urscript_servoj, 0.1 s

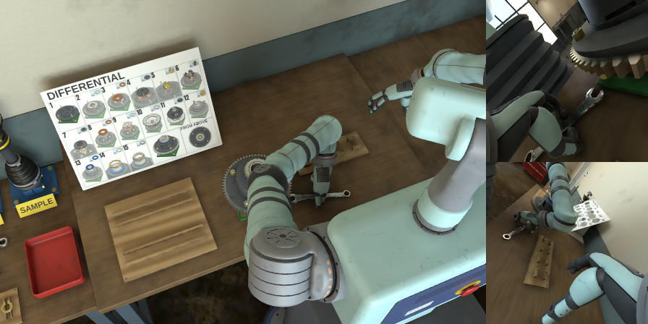R joints 46 81 -62 111 110 -43 -19, 421 -270 153, 0 1 -100, 50 87 1, 81, tips 13 -8 104, 18 86 105, 4 86 105. L joints 58 -2 -74 48 126 -127 -90, 325 -20 -3, -1 6 -100, 95 -30 -3, 13, tips 14 -21 90, 14 -58 91, 5 -36 62. Torso joints 328. Base. Camera -170 375 1180, 49 -18 -85, -37 -93 -1
servoj([0.8002, 1.4144, -1.0824, 1.9311, 1.9127, -0.7423, -0.3397]) # right
rq_move(0) # right
set_thumb([0.013, -0.008, 0.104]) # right
set_index([0.018, 0.086, 0.105]) # right
set_middle([0.004, 0.086, 0.105]) # right
servoj([1.0189, -0.0392, -1.2846, 0.8395, 2.1930, -2.2103, -1.5687]) # left
rq_move(213) # left
set_thumb([0.014, -0.021, 0.090]) # left
set_index([0.014, -0.058, 0.091]) # left
set_middle([0.005, -0.036, 0.062]) # left
set_torso([0.328])
set_base([0.000, 0.000, 0.0000])

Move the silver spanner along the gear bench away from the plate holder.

servoj([0.8007, 1.4137, -1.0823, 1.9301, 1.9137, -0.7431, -0.3400]) # right
rq_move(2) # right
set_thumb([0.013, -0.007, 0.105]) # right
set_middle([0.004, 0.087, 0.105]) # right
servoj([1.0169, -0.0389, -1.2846, 0.8361, 2.1897, -2.2090, -1.5733]) # left
rq_move(220) # left
set_thumb([0.014, -0.023, 0.091]) # left
set_index([0.014, -0.056, 0.092]) # left
set_middle([0.006, -0.036, 0.062]) # left
